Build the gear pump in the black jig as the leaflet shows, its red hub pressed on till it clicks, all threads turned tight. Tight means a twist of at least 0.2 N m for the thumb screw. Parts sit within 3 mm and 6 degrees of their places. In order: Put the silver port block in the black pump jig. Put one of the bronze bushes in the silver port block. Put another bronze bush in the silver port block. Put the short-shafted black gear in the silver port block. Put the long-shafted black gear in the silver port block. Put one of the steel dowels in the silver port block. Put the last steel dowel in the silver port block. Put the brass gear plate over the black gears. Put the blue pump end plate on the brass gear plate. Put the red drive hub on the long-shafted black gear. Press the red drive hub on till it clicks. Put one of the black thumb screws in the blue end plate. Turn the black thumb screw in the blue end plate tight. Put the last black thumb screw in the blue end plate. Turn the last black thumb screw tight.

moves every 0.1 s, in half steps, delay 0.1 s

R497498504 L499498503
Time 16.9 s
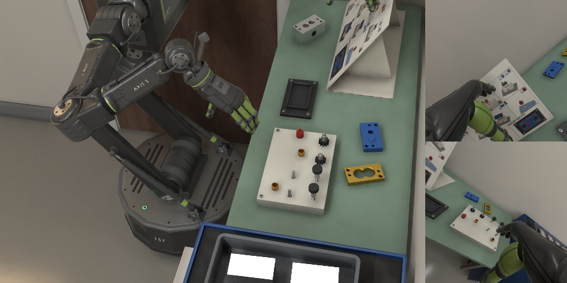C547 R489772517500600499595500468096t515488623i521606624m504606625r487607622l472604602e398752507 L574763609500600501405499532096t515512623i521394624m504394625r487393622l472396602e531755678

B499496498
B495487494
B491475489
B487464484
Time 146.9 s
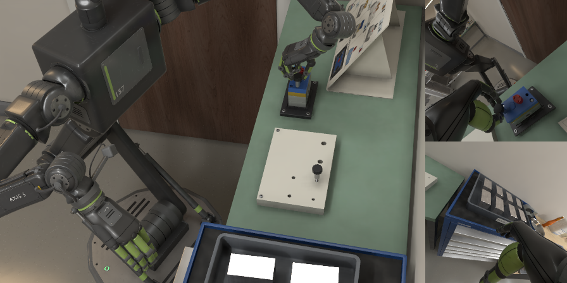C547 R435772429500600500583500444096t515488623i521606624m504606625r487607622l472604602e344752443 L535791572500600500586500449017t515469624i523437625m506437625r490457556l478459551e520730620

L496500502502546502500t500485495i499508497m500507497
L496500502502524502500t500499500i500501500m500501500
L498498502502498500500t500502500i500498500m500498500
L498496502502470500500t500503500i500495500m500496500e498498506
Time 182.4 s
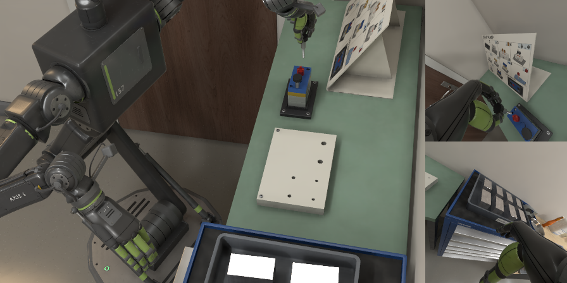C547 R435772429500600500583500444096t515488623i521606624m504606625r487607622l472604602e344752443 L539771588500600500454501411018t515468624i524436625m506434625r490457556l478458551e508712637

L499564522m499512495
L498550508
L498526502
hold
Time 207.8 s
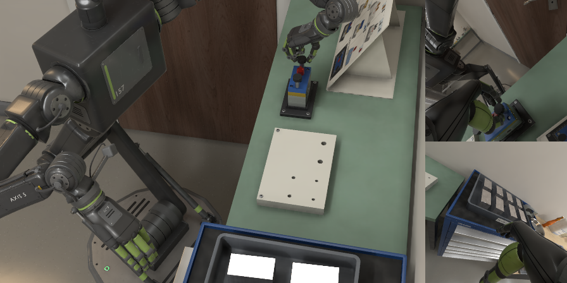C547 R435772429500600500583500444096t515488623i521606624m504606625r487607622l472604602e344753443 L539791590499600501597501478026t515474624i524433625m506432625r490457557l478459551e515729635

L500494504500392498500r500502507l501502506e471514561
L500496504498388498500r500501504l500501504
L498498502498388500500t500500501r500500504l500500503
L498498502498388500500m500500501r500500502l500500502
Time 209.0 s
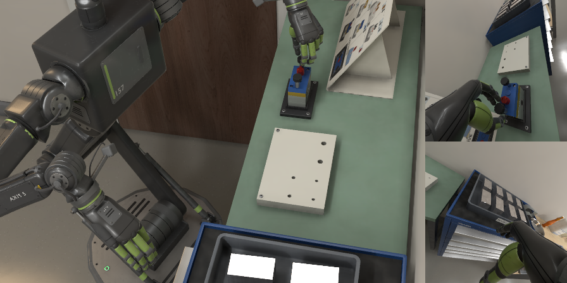C547 R435772429500600500583500444096t515488623i521606624m504606625r487607622l472604602e344753443 L538790590499600500439499579030t515476625i524431625m506431626r490460566l479461560e483750672

L498500500500410500500
L500498498500408500500
L502498498500408500500
L502500498500406500500
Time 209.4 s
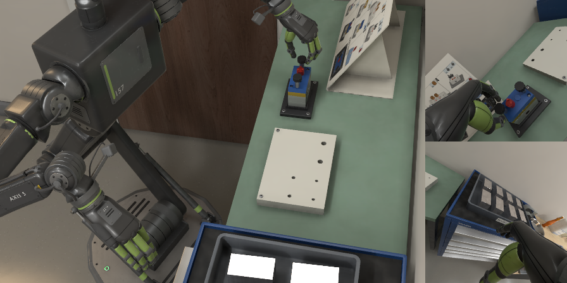C547 R435772429500600499583500444096t515488623i521606624m504606625r487607622l472604602e344753443 L538790590499600500405499532030t515476625i524431625m506431626r490460566l479461560e487747670

L500500498500400502500
L500498498500394502500
L502500498502390502500e586438410
L502500500502388502500t500494500i500505500m500506500
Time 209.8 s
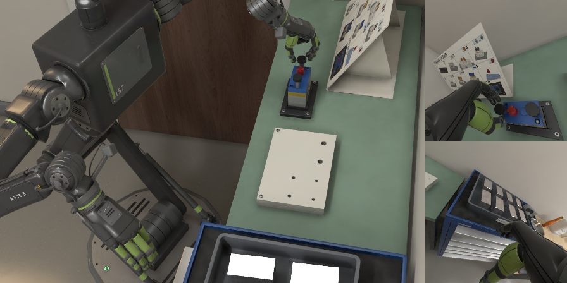C547 R435772429500600499583500444096t515488623i521606624m504606625r487607622l472604602e344753443 L538791590499600499410499457030t515476625i524431625m506431626r490460566l479461560e504736655

L502498502504392502500e560454409
L498502500502402504500t500494500i500505500m500506500
L498502502502426502500t500498499i500501500m500502499
L498502502502452502500t502483495i499507498m499510496r500499499l500500498e516488465
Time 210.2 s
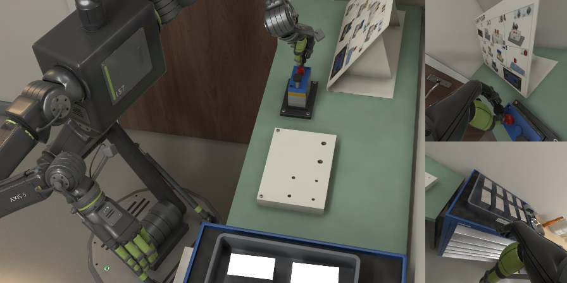C547 R435772429500600500583500444096t515488623i521606624m504606625r487607622l472604602e344752443 L539791590500600500459500409021t514471625i524436626m506435626r490460566l479461560e513730639

L498500502502476502500t504470487i498514495m499517492r500500497
Lt506462482i497518493m499520490l501500497
Li497518493r500500497
Lt505463482i497519493m499521490r500500497l501499498
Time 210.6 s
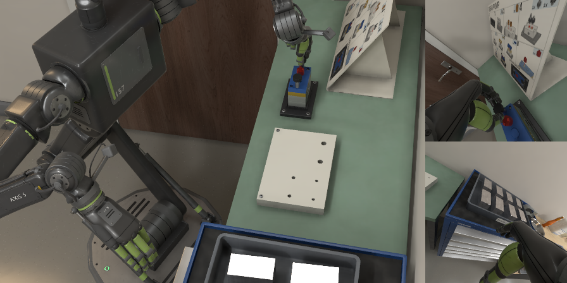C547 R435772429500600500583500444096t515488623i521606624m504606625r487607622l472604602e344753443 L539791590499600501469501405016t515468624i524437625m506436625r490460563l479461557e514729637

Lt505465483i497518493m499520490r500500497l500500498
Lt504472488i498514495m499516493r500500497l500500498
L498498502498516500500t503480493i498509497m499512495r500500497l500500498
L498498502498540500500t502482494i498508497m500511495l500499498
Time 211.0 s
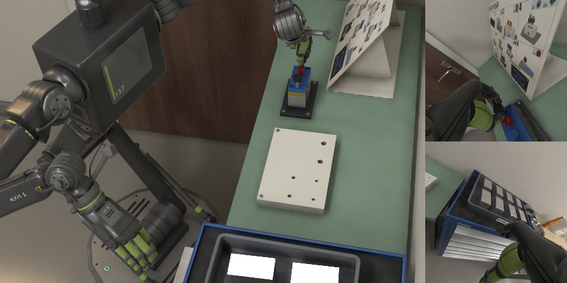C547 R435772429500600500583500444096t515488623i521606624m504606625r487607622l472604602e344753443 L539791590499600501465500406017t515469624i524437625m506436625r490460559l479460554e514729638

L498498502498568498500t502484495i498508498m500510496r500499498l500499498
L498498502500592498500t501484495l500499498e463516566
L498498504500606498500t501482494i499509497r499499499
L498500504500610500500t501478492i499511496m500512495r499499499l500499499
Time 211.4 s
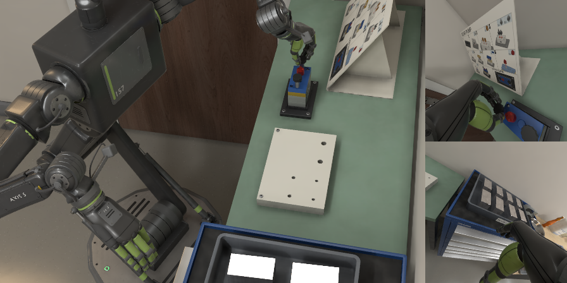C547 R435772429500600500583500444096t515488623i521606624m504606625r487607622l472604602e344753443 L538791590499600500416499446017t516469624i524437625m506437625r490459557l478459552e506733651

L498500502500608500500t501474490i498512495m500513494
L498500502500606498500t501470488i498514495m500515493r500499499
L498500502500602498500t502469487i497515495m499516493r500498499
L498500502500596498500t502468486
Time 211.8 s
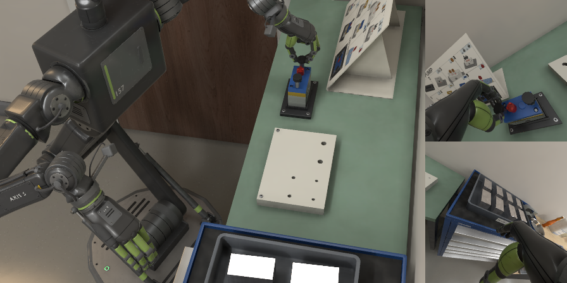C547 R435772430500600500583500444096t515488623i521606624m504606625r487607622l472604602e344753443 L538791590499600501402499522016t516469624i524437625m506437625r490458556l478458551e490746668

L500500502498592500500t502469487
L500500502498590500500t501471488
L500498502500590500500
L502498502500590502500t501473489i498514495m501514494e508500496
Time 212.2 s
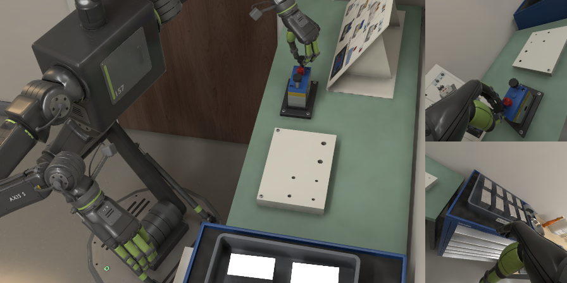C547 R435772429500600500583500444096t515488623i521606624m504606625r487607622l472604602e344753443 L538791590500600501438499578016t516468624i523437625m505437625r490457556l478458551e483749672

L502500502500590502500t500474490
L502498502500592502500t500476490i499513495m500513494
L500500502500598502500t500476491i498512496
L500500500500604502500t499477491i498512496m499513494
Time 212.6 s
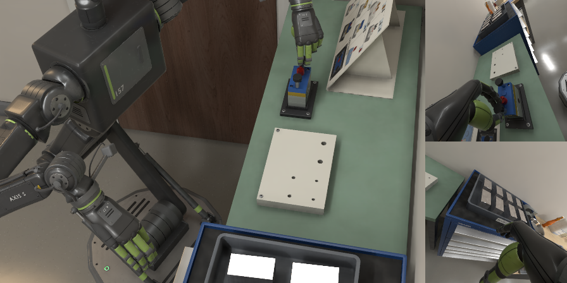C547 R435772429500600500583500444096t515488623i521606624m504606625r487607622l472604602e344753443 L538792590500600501503499600017t516469624i524437625m506437625r490457556l478458551e490745667

L502498500500608502500
L502498500500610502500t500476491e575452427
L500498498500610502500t500475491i498513496m500514494
L500498498502610502500
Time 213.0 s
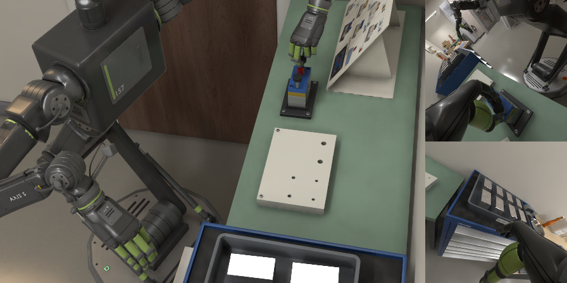C547 R435772429500600499583500444096t515488623i521606624m504606625r487607622l472604602e344753443 L539792591501600500574499567017t515469624i524437625m506437625r490457556l478458551e505736653

L500500498502610502500e558474413
L498500498502610502500
L498500498502606502500e535476428
L498500498502596502500t500476491i498511496m499513494
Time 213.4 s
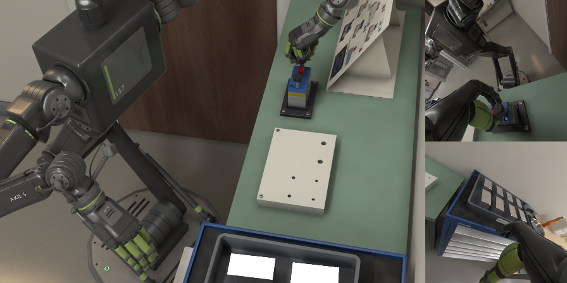C547 R435772429500600499583500444096t515488623i521606624m504606625r487607622l472604602e344752443 L539792591500600500600500493017t515469624i524438625m506437625r490457556l478458551e514731637

L498498500502578502500t500477491e516484459
L496500500502556502500t500484495i499508498m500509497
L496500500502532502500t500495499i500502500m501502500
L496498500502510500500t500501500i500499500m501498500
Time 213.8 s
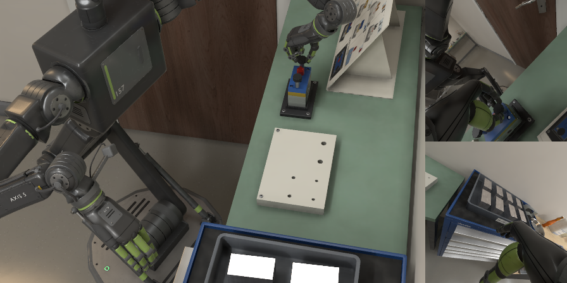C547 R435772429500600500583500444096t515488623i521606624m504606625r487607622l472604602e344753443 L539791590499600501587501451018t515470624i524437625m506436626r490457556l478458551e516729632

L498498500500480500500t500503500i500496500m500497500
L498496500500450500500t500505500i500495500m500495500
L498494502500420500500t500506500i499494500m500495500r500500503l500500503e487506531
L498492502500398500500t500503500i499497500m500497500r500503506l501502505
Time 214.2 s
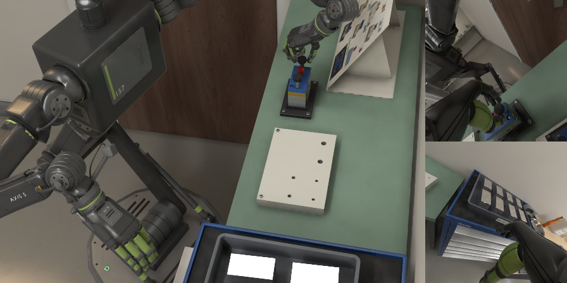C547 R435772429500600500583500444096t515488623i521606624m504606625r487607622l472604602e344753443 L539791590500600501599501483028t515475625i524432625m507431626r490457557l478458552e515730635

L498494502500390500500r500501504l500501503
L498496504498388500500r500502505l501502504e459520574
L498498502498388500500r500501505l501501504
L496496502498388500500r500502503l501501503
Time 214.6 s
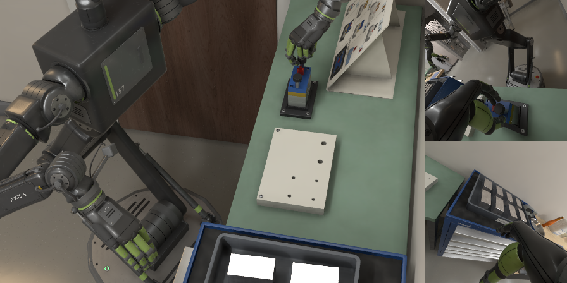C547 R435772429500600500583500444096t515488623i521606624m504606625r487607622l472604602e344753443 L539791590499600501579500561031t515476625i524430625m506430626r490460564l479461558e507734651

L496496502500388500500r500500502l500500502
L498496502500388500500
L498496500498392498500
L496498500498398498500
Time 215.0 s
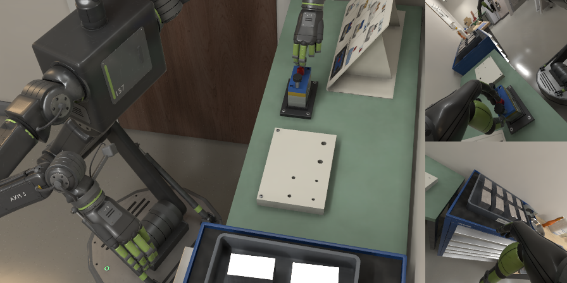C547 R435772429500600500583500444096t515488623i521606624m504606625r487607622l472604602e344753443 L539791591499600501508499600031t515476625i524430625m506430626r490460566l479461560e492744666

L496498500498402498500
L498498498498408500500
L498498498500410500500e476520511
L498498498500410500500
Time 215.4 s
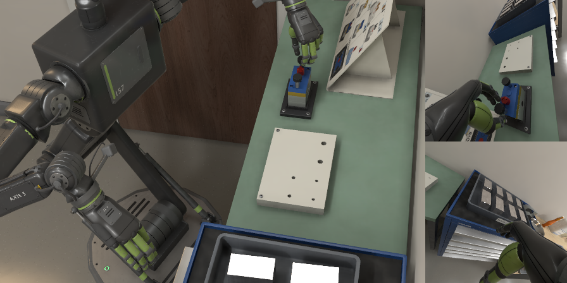C547 R435772429500600499583500444096t515488623i521606624m504606625r487607622l472604602e344753443 L538791590499600501442499581031t515476625i524430625m506430626r490460566l479461560e483750672

L500498498500410498500
L500500498500408500500
L500498498500406500500
L502498498500402500500
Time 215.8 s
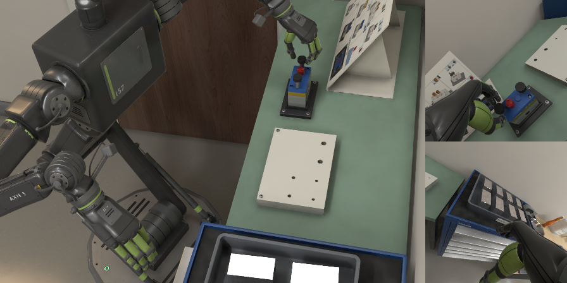C547 R435772429500600499583500444096t515488623i521606624m504606625r487607622l472604602e344752443 L538791590499600500404499526031t515476625i524430625m506430626r490460566l479461560e488746669

L502498500500398502500
L502498500500394502500e584442418
L502500500500390502500
L502500500502388502500t500495500i500505500m500506500e572450405
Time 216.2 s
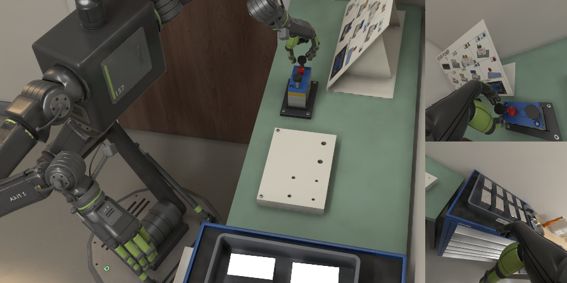C547 R435772429500600499583500444096t515488623i521606624m504606625r487607622l472604602e344752443 L539790590499600499413499451031t515476625i524430625m506430626r490460566l479461560e505735654

L500502500502392502500
L500502500504408502500t500495500i500505500m500506500
L498502500502434504500t500495500i500505500m500501499e524480451
L498500502500462502500t500495498i500502499m500504498e509474474
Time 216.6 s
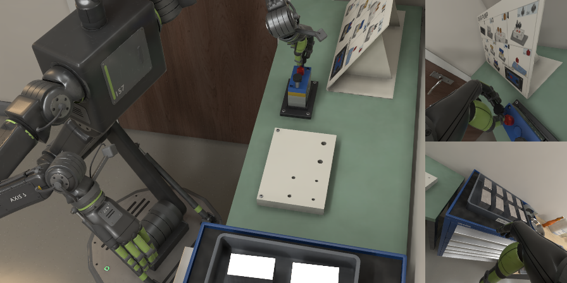C547 R435772429500600500583500444096t515488623i521606624m504606625r487607622l472604602e344753443 L539791590499600500462500407021t515471625i524436626m507434626r490460566l479461560e514730639

L498498502500484500500t502480493i499509497m499512495r500500498l500500498
Lt504472489i498512495m499516493r500500497l501500497
Li498513495r500500497
L498498502t503473489m499516493r500500497l501499497
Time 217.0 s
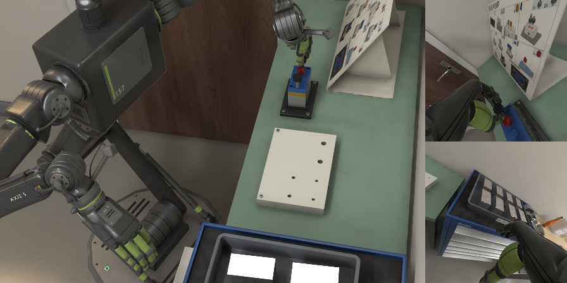C547 R435772429500600500583500444096t515488623i521606624m504606625r487607622l472604602e344753443 L539791590499600500469500405017t515469624i524438625m506436625r490460563l479461557e514728637

Lm499515494r500500497
L498498502500502500500r500500497l500500498
L498498502500520500500r500500497l500500498
L498498502500544500500
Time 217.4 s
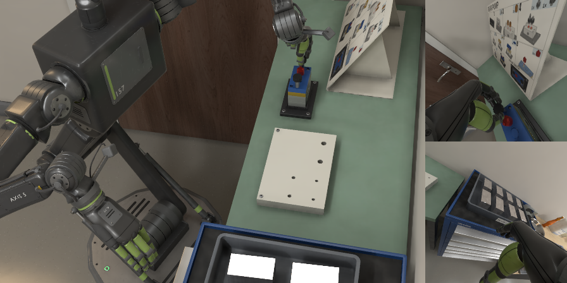C547 R435772429500600500583500444096t515488623i521606624m504606625r487607622l472604602e344753443 L539791590499600501463500407017t516469624i524437625m505436625r490460560l479460554e514728638

L498500502498570500500t502474490i498512496r500499498l500499498
L498500502498590498500
L498498504500600498500
L498500504500602498500t502471488i498514495m500515493r500499499l500499499
